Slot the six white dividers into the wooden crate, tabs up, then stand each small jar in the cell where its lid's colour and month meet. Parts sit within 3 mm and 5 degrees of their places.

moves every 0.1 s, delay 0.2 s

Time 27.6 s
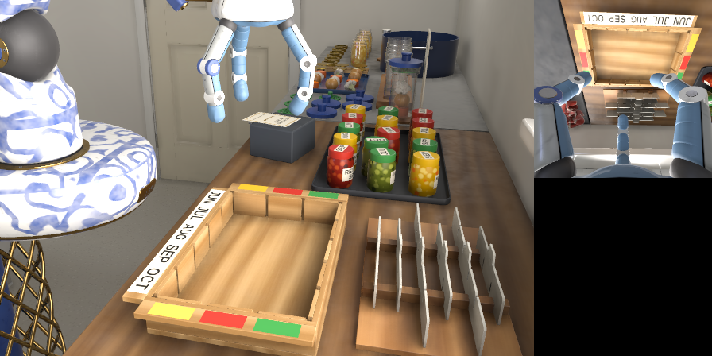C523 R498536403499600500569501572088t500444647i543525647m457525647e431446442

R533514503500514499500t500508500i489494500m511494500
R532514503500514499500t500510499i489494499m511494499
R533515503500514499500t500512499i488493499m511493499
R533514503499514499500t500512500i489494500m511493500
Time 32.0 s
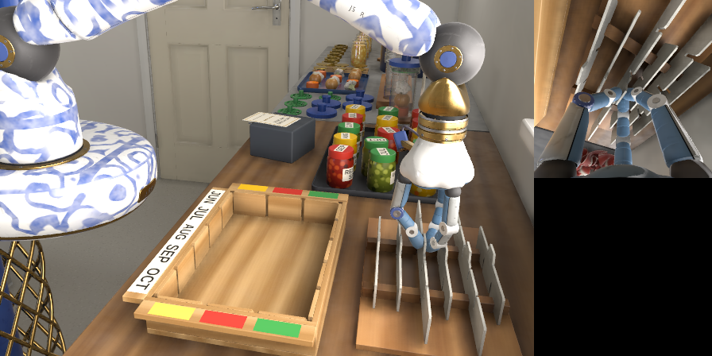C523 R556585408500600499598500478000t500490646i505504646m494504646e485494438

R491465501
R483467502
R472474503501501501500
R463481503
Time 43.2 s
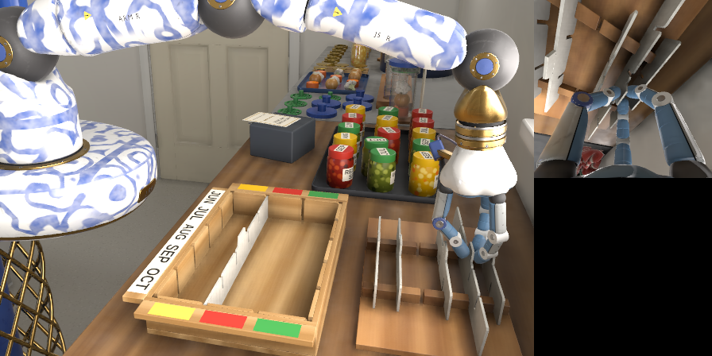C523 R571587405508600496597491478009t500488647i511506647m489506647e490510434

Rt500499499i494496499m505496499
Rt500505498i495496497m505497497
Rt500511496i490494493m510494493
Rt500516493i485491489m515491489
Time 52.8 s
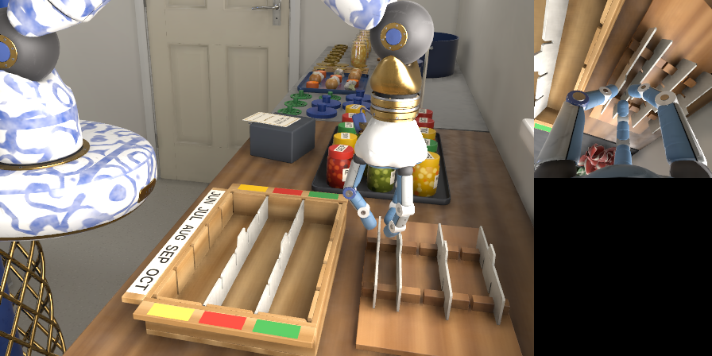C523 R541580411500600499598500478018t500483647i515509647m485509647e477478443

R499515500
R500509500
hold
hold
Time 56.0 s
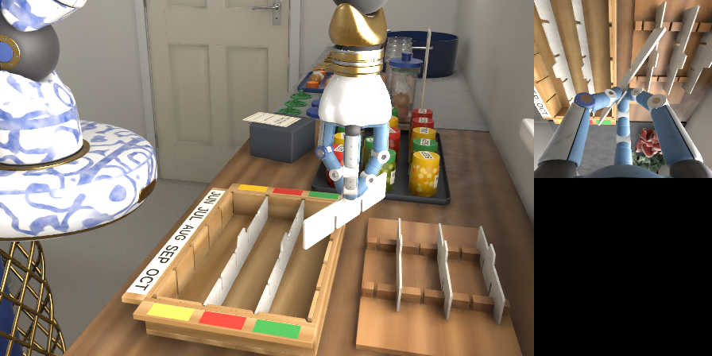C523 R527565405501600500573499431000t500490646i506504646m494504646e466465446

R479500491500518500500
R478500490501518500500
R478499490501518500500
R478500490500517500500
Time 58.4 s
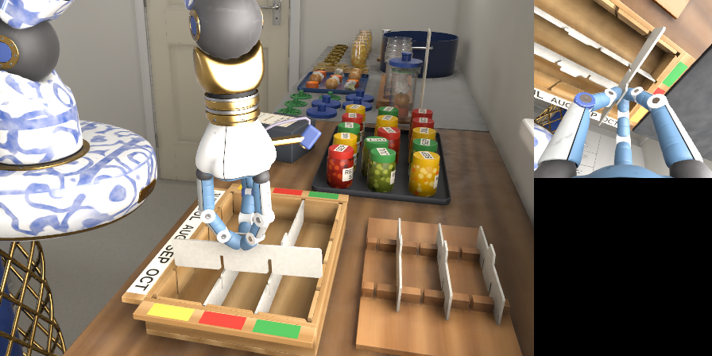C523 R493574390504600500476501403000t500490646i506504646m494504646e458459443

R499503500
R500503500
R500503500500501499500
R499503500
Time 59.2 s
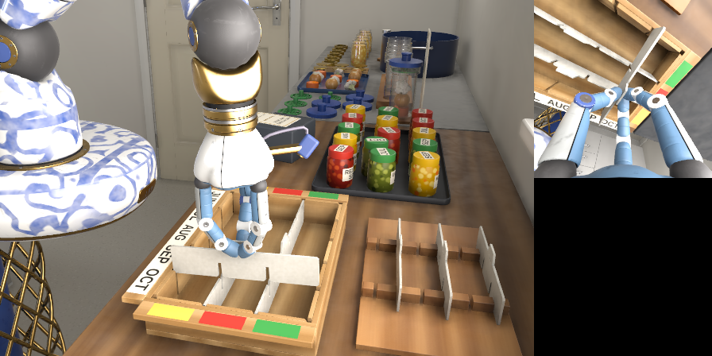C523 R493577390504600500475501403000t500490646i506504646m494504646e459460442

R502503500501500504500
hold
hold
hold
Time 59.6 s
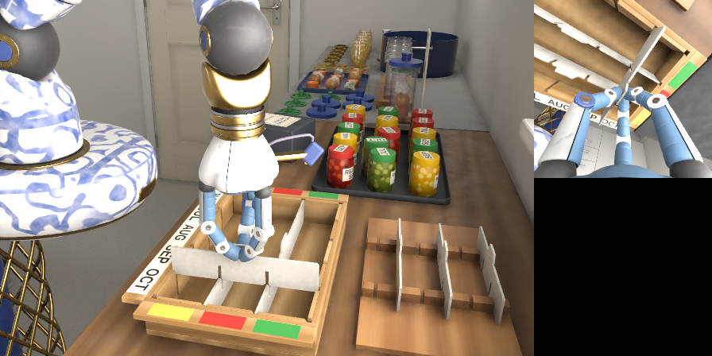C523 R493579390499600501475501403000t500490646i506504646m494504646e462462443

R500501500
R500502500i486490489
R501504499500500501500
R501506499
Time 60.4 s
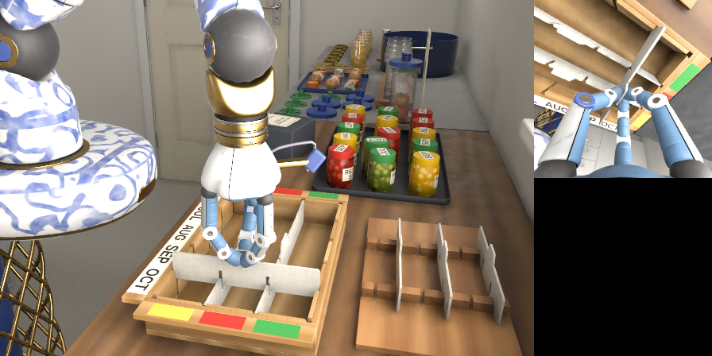C523 R493581390498600501475501403000t500490646i506504646m494504646e464463442

R500506500
R500506500
R500506500
R500506500
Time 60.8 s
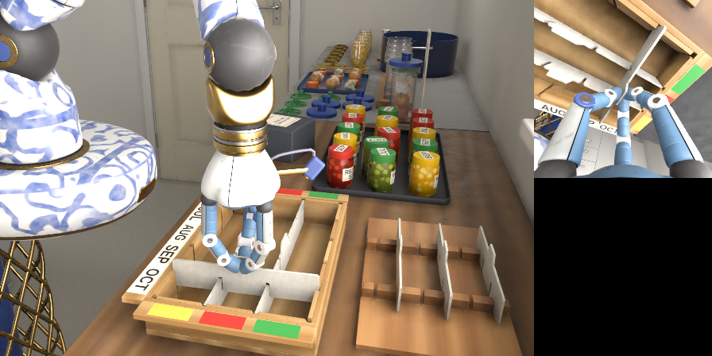C523 R493583390498600501475501403000t500490646i506504646m494504646e465464442

R500506500i485491490
R500506500
R500505500
R500505500
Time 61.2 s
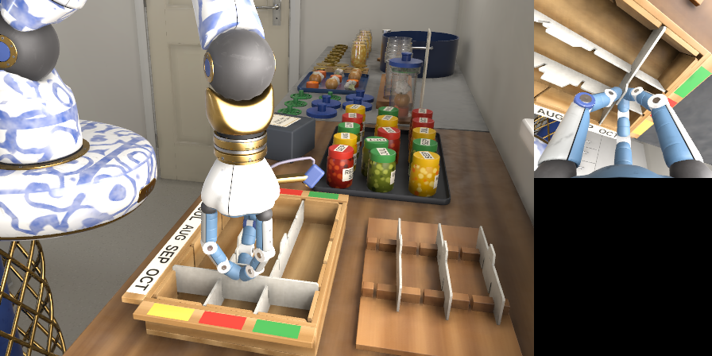C523 R493586390498600501475501403000t500490646i506504646m494504646e466466441

R500505500
R500504500
hold
hold
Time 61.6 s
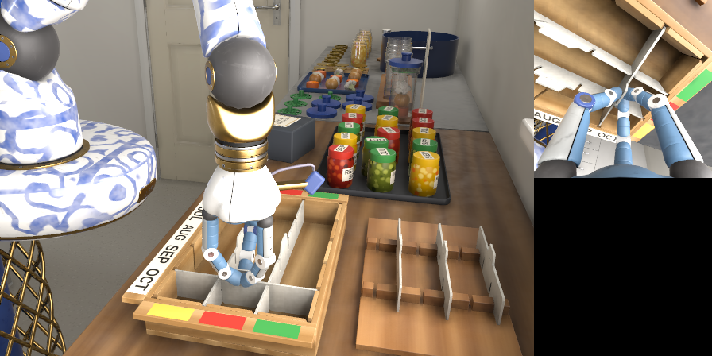C523 R493588390498600501475501403000t500490646i506504646m495504646e467467440

R500500500
hold
hold
hold
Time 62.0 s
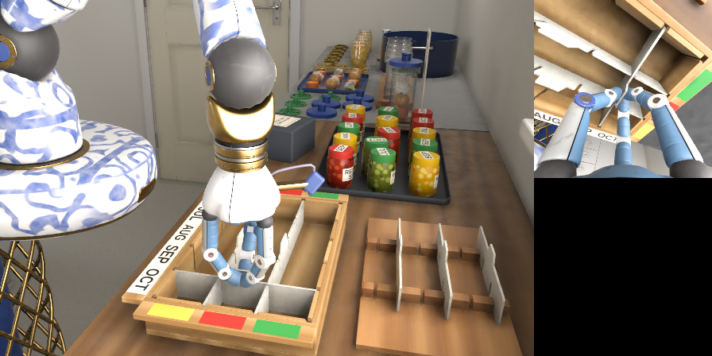C523 R493588390498600501475501403000t500490646i506504646m495504646e467467440

R500500500
hold
hold
Ri486491490m513491490
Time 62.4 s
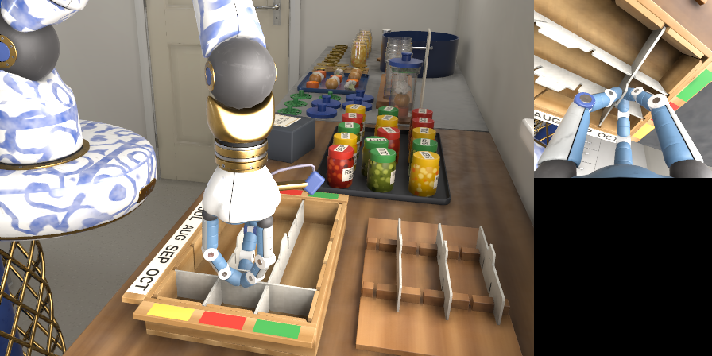C523 R493588390498600501475501403000t500490646i506504646m495504646e467467440

Rt500509495i491493493m509493493
Rt500503499i498498498m502498498
Rt500499500i502500500m498500500
Rt500499500i503500500m497500500
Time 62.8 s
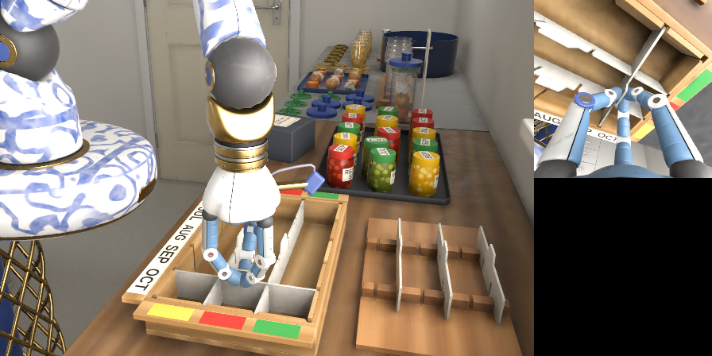C523 R493588390498600501475501403000t500490646i506504646m494505646e467467440

Rt500498500i503500500m497501500
Rt500498499i503501500m497501500
Rt500494499i507504500m493503500
Rt500495500m494503501
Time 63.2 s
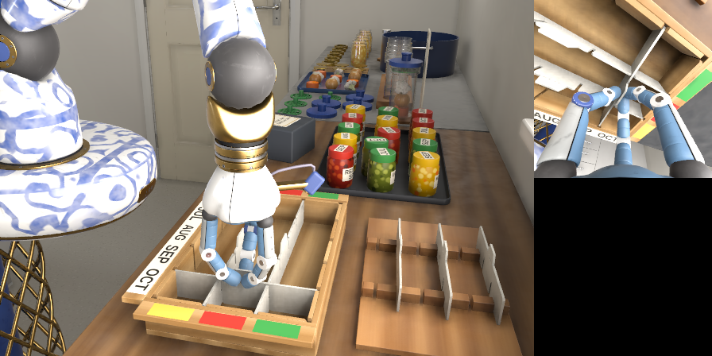C523 R493588390498600501475501403006t500488647i509505646m492506646e467467440

Rt500497501i505502501
Rm498501501
R500497500
R500487500i499500500
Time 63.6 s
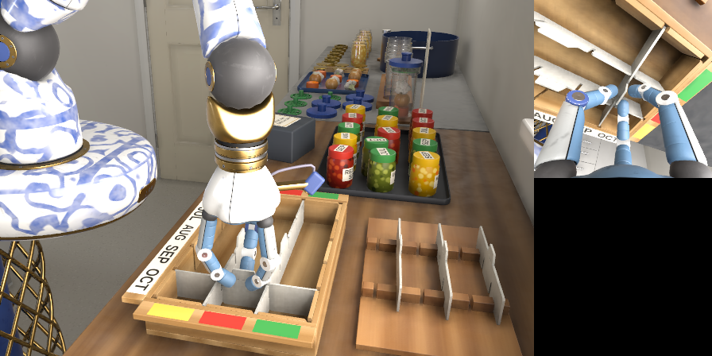C523 R493588390498600501475501403018t500483647i515509646m486509646e467467440

R501479501500499500500i499500500
R503480502500495500500
R507484502500491500500
R510488504500488501500
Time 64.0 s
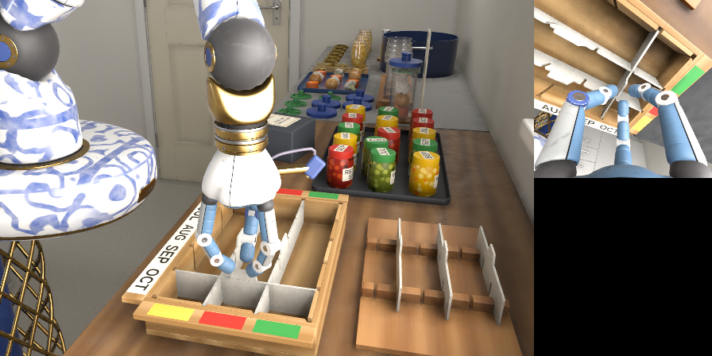C523 R494581390499600501477501403018t500483647i515509647m485509647e465464442

R514490505500487500500
R519492507500485500500
R521494508500483500500
R523497509500481500500
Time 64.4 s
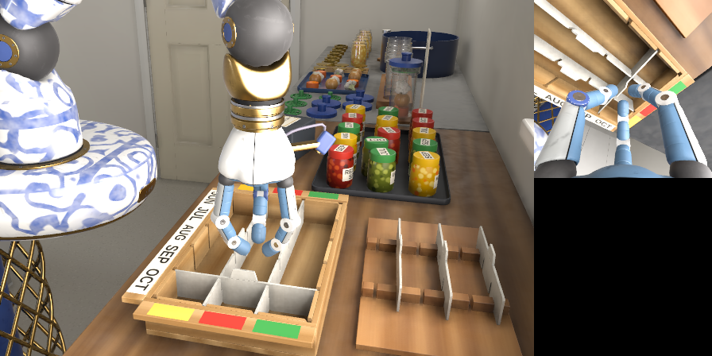C523 R499576392498600501495500400018t500483647i515509647m485509647e463462443

R524498508500481500500
R524499509500481500500
R524499509500481499500
R524500509501481499500
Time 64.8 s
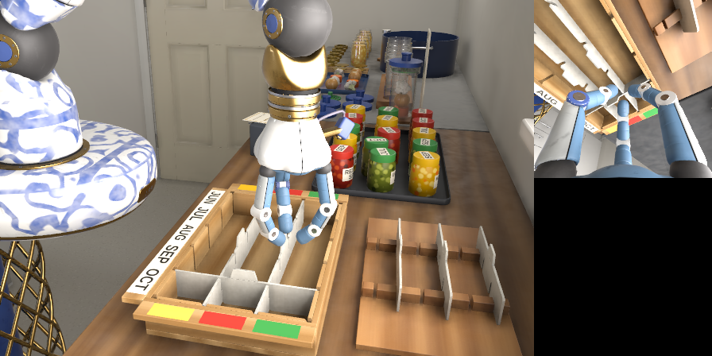C523 R509575396498600500523500403018t500483647i515509647m485509647e465464444

R524500509501481500500
R524500508500481500500
R524500508500481499500
R523500509500481499500
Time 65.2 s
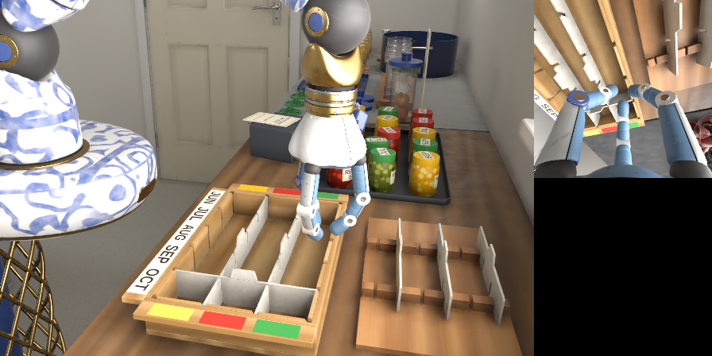C523 R520575400498600500551501414018t500483647i515509647m485509647e468467444

R524499509500481499500
R524499509500481499500
R524500509500481499500
R524501509500481500500
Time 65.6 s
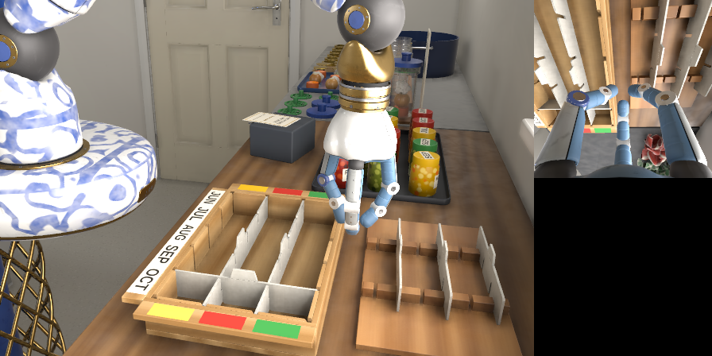C523 R530575403498600500573501432018t500483647i515509647m485509647e472471443

R524502509500481500500
R523504508500482499500
R522504508500483499500
R517505507500485499500
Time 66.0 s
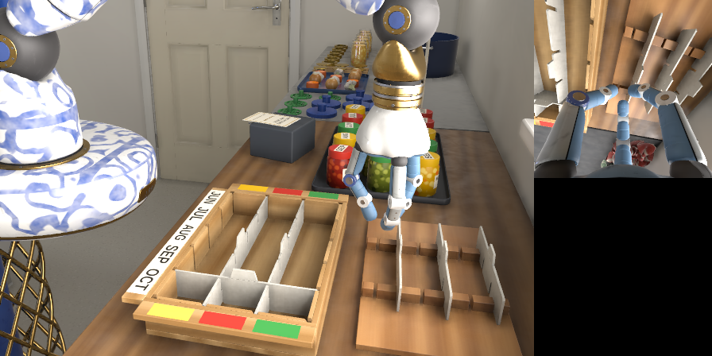C523 R541575407498600499590501456018t500483647i515509647m485509647e476476442

R512507504500489499500
R507508502500492499500
R503508501500495500500
R501505501
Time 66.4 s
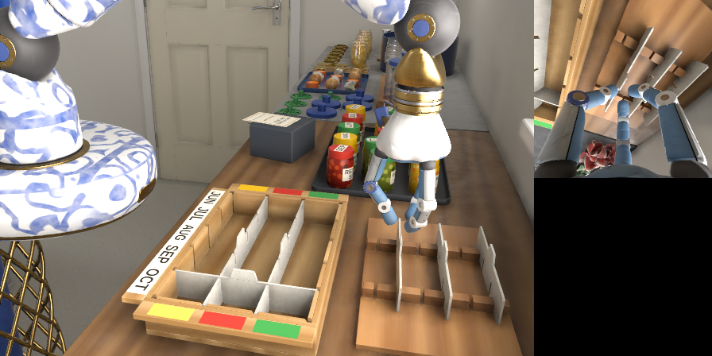C523 R548578409499600499597500475018t500483647i515509647m485509647e480482440

R500502500500499500500
hold
hold
R499507500
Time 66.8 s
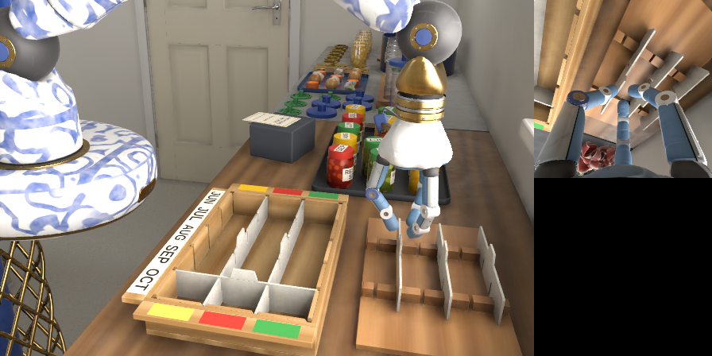C523 R548580410499600499598501479018t500483647i515509647m485509647e481484440

R499514500
R500516500
R500514500e504507502
R499509500e503504503
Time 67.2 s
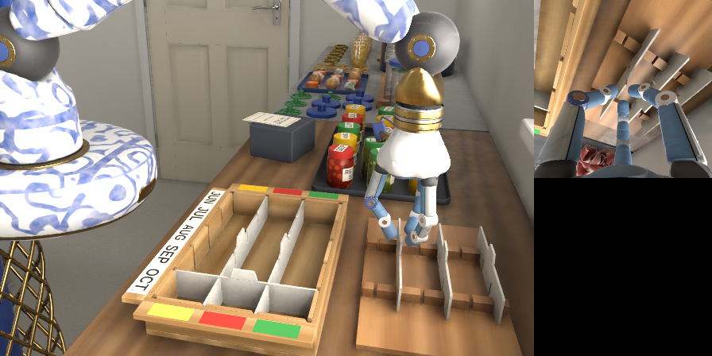C523 R548584410499600499598501479018t500483647i515509647m485509647e481485440

hold
hold
hold
Rt500506500i495497500m504497500
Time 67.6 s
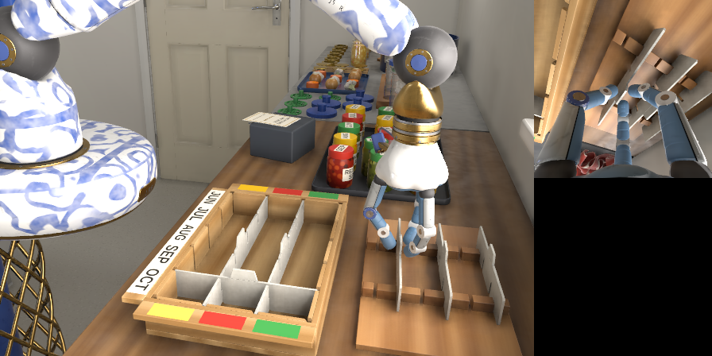C523 R548587410499600499598501479018t500483647i515509647m485509647e483487440

hold
Rt500506500i495497500m505497500
Rt500506500i495497500m505497500
Rt500502500i495497500m505497500
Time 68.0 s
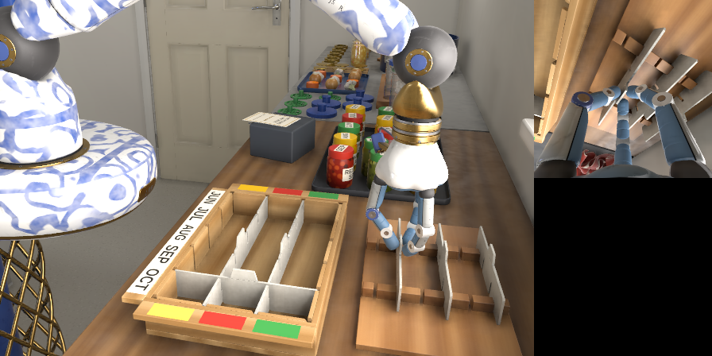C523 R548587410499600499598501479010t500488647i511506647m488507647e483487440

Rt500503498i496498498m503498498
Rt500508495i491494494m508495494
Rt500514492i487491490m513492490
R500496500t500514492i487490490m514491490
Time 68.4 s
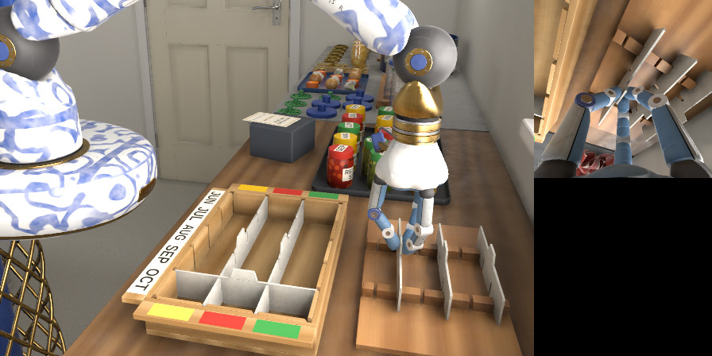C523 R548587410499600499598500479003t500489647i507505647m492505647e483487440

R500490500m512491492
R500481500
R499470500t500513493i488490491
R498468499500504500500
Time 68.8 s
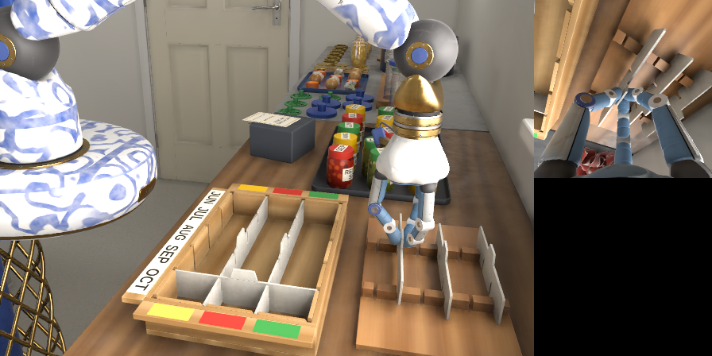C523 R548584410499600499598500479000t500491646i506505646m494505645e482486441

R496475499500509500500
R494482500501512499500i489489491m511490492
R492486500501513500500i487491490m513491491
R489487499500513500500i487491491
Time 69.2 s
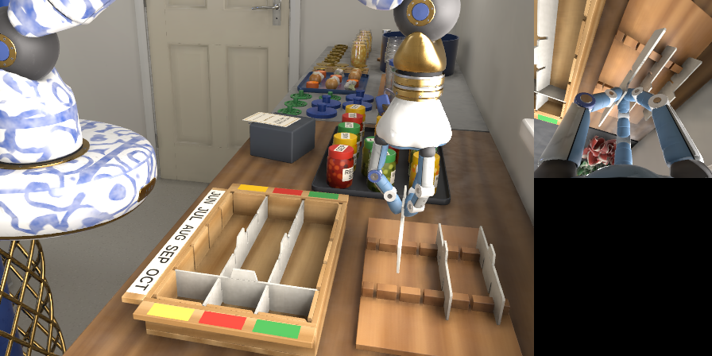C523 R547572409500600499595500470000t500491646i505505645m494505645e479480441

R487489499500513500500
R485491498500514500500
R483493498500515500500
R480494498500515500500
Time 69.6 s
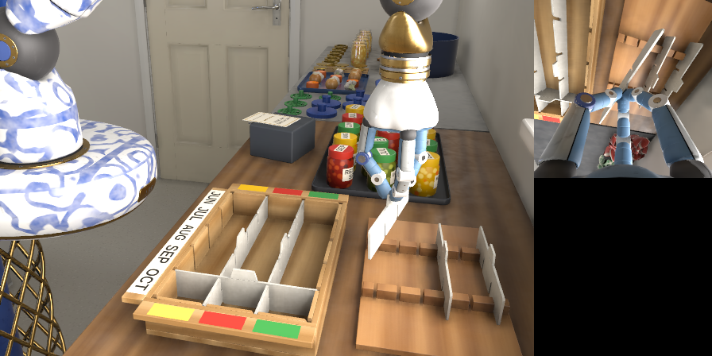C523 R542567409501600499587499451000t500491646i505504645m494504645e475474443

R478495498500517500500
R477497498501518500500
R476499497501518500500
R476500497500518500500
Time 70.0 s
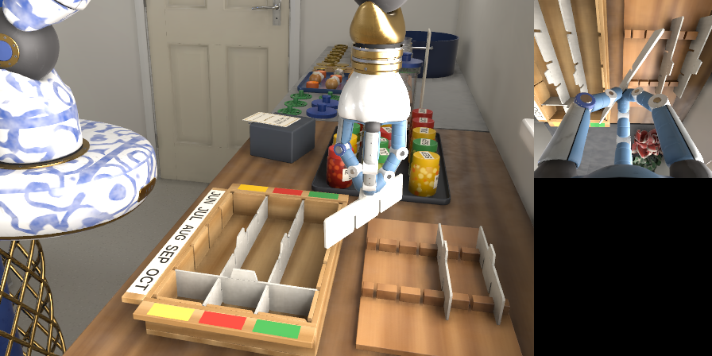C523 R533565408501600499573499431000t500491646i505504645m494504645e469468446

R476500498500518500500
R476500498501518500500
R476500497501518500500
R477500497500518500500
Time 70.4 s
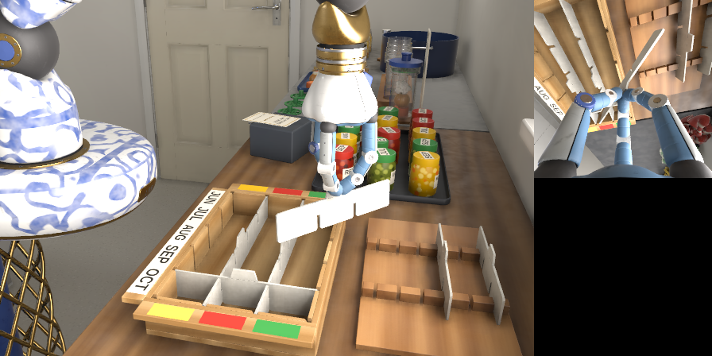C523 R522565407502600500551499414000t500491646i505504645m494504645e463462448

R477500498500518500500
R476500498501518500500e489493506
R476501498501518500500
R477503498501517500500
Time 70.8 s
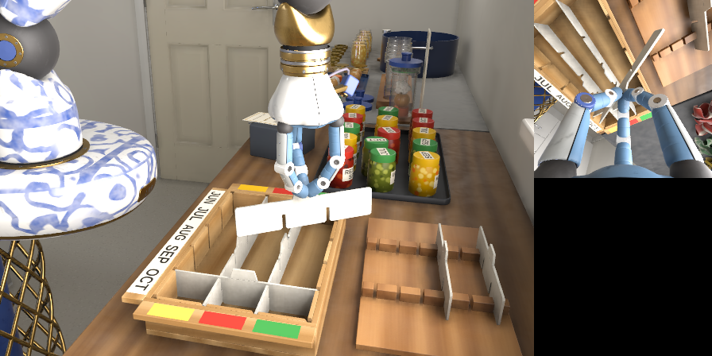C523 R512565406503600500525499403000t500491646i505504645m494504645e458458449

R478504497501517500500
R480506497501516500500
R484508498500514500500
R488509499500512500500
